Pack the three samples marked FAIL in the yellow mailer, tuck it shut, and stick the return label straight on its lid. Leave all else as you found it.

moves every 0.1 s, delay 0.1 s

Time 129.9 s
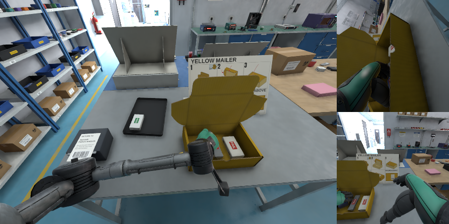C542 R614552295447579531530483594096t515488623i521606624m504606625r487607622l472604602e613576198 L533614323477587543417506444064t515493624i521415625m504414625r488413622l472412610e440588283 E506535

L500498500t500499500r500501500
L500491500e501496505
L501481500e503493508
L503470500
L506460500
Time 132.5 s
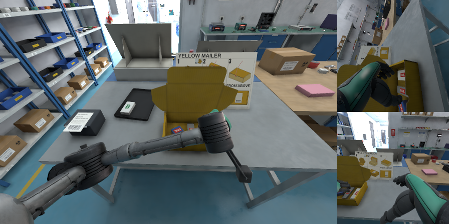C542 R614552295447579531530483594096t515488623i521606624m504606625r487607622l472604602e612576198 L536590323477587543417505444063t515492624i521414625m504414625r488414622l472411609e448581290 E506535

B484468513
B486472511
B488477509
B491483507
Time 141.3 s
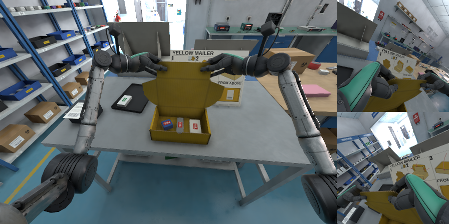C542 R536549369408538509509498600000t515540623i520552625m505552624r488551621l472549609e592578270 L497551373592538492490502401000t516461623i520449625m505450625r488451621l473452609e437584286 E506535

L500499499
hold
R500499497504500500500 L499499496504499499500
R499500492512500499500 L498500492512500498500
R499500488518500498500 L498501488518500498500e494516482
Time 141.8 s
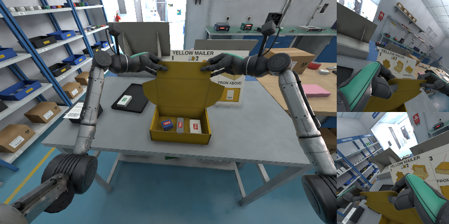C542 R536549369408537510509496599000t516540623i520552625m505552624r488550621l473549609e592579269 L497551373592538493491504401000t516461623i520449625m505450625r488451621l473452609e437585285 E506535

R499500486519500498500 L499500486519500498500e487515480
R499501487519500499500 L499501487519500498500t502471485i499518491r501504498e490514480
R499502488520500499500 L499502488519500498500
R499503489520499498500 L499503489519500497500
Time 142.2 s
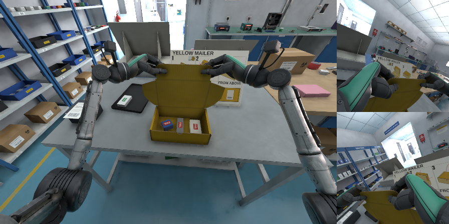C542 R536549364409536521509469595000t516540623i520553625m505551624r488549621l473548609e591586261 L497551368593536503491531405000t516461623i520448625m505450624r488453621l473452609e434591277 E506535

R499503489519499498500t502529485i499478489m500495497r500499500 L499504490520500497500
R499504490519500499500 L499504490520500498500t501472486i498520490e501511483
R499505491519500499500t501528486r500499499 L499505490519501498500e495508485
R499506491519499498500 L499507491519501498500e500508486
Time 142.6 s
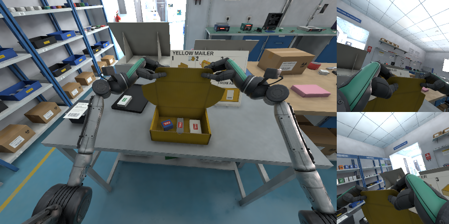C542 R535550360410530530508443582000t517541623i520554626m505551624r488548620l473548609e588593254 L496552364594531514493558419000t517460623i521447626m505450624r488454620l473452609e435597269 E506535

R499507492520499498500 L499508492519501498500t499473487i497522490r500501500e502507487
R499508493520499498500 L500508493519500498500e500505489
R499508494519500498500t499527486i499476488m500496498 L500509493519500498500t497475488i497523489m500506497e500504491
R498510495519500498500e482508496 L500511494520501499500e503504493
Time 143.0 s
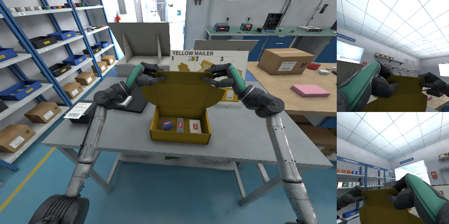C542 R535552357410523538506421562000t518542623i520555626m505550623r488547619l473548609e579599250 L496554361595523521495578438000t519458623i522445627m505451624r489455620l473452609e434600264 E506535

R499511496519499498500i499474487m500497498e491504497 L500512495520501499500i497525488e504503496
R499511497519499498500e496501500 L500512496519501498500e504502498
R499511498519499498500e497500502 L500513497519501498500e503501500
R498511497520499498500e499499504 L500513498519500499500t496476487r500502499e502499503
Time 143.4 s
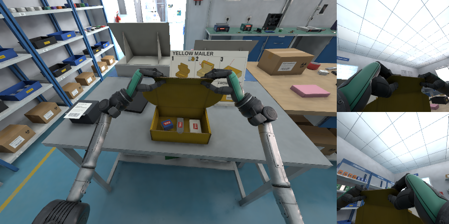C542 R535555354411513544504407537000t517542623i520555626m504551624r488547619l473548609e574601249 L495556358595513527497593464000t518458623i522445626m505450625r488454620l473452609e435601262 E506535

R498510497520499498500e502497506 L500512498519500499500e500498505
R499510498519499497500t499526487m500495498r501498499e500496509 L500512498519501499500t496476488m500508496r501505498e502497508
R499509499519499497500e494496512 L500512499519501499500e508496510
R499509500519499498500e490496514 L500512500519501498500e512496512
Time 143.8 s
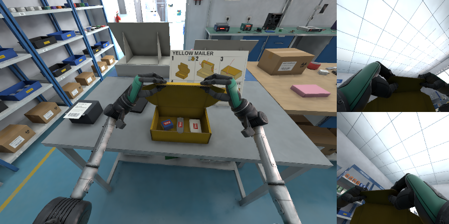C542 R534558352411503546501400508000t516541623i520554626m504552624r488548620l473548609e574600251 L495559356595503530499600492000t518459623i522446626m505449625r488453621l473452609e436600264 E506535

R499509501519499498500e491494516 L500513501519501498500t496476488i497523489r501506496
R499509502519499498500 L500513502519501499500
R499508502520499498500 L499512503518501499500
R499509503520499498500 L499512503518501499500
